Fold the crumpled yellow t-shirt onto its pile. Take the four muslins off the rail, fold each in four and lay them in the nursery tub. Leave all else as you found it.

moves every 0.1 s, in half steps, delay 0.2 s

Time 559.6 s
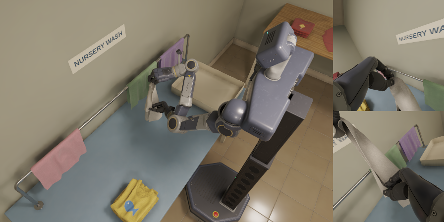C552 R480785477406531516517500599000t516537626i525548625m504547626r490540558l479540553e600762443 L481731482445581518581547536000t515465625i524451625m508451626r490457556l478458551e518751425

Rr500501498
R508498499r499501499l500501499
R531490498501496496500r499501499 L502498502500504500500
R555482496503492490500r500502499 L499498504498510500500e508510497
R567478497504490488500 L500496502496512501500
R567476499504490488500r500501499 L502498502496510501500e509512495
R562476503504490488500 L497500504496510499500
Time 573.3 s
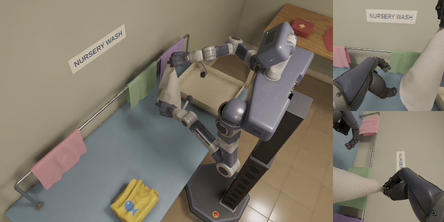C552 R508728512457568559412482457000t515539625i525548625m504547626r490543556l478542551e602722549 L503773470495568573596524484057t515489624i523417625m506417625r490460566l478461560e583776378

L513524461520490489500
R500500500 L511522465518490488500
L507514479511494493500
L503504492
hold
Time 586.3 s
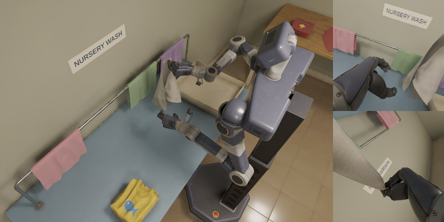C552 R506726513435487574425504434000t515539625i525548625m504547626r490543556l478542551e610723551 L506778461495555583599516495057t515489624i523417625m506417625r490460566l478461560e593769367

hold
hold
hold
hold
hold
hold
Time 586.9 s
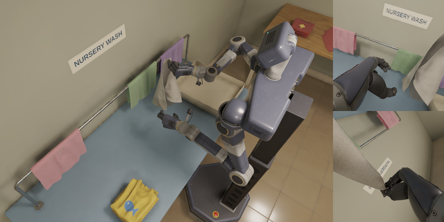C552 R506726513435487574425504434000t515539625i525548625m504547626r490543556l478542551e610723551 L506778461495555583599516495057t515489624i523417625m506417625r490460566l478461560e593769367

hold
hold
hold
hold
hold
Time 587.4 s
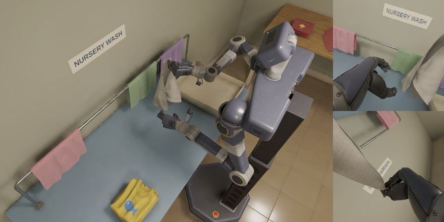C552 R506726513435487574425504434000t515539625i525548625m504547626r490543556l478542551e610723551 L506778461495555583599516495057t515489624i523417625m506417625r490460566l478461560e593769367

hold
hold
hold
hold
hold
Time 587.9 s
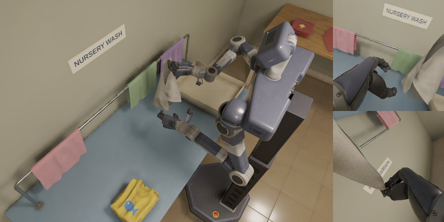C552 R506726513435487574425504434000t515539625i525548625m504547626r490543556l478542551e610723551 L506778461495555583599516495057t515489624i523417625m506417625r490460566l478461560e593769367

hold
R504496499497494495500
R508496499493488493500e524474513
R512496500491486493500e530470514
R510496499489484490500
R508496499489484490500
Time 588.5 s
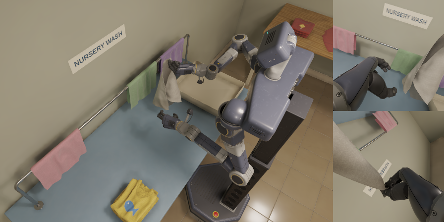C552 R507726513429493570430504429000t515539625i525548625m504547625r490543556l478542551e614719553 L505778461495555583599516495057t515489624i523417625m506417625r490460566l478461560e593770367

R508496499489484492500
R508496499491484493500
R510498499491486491500
R510496501489486490500
R508496499489484492500
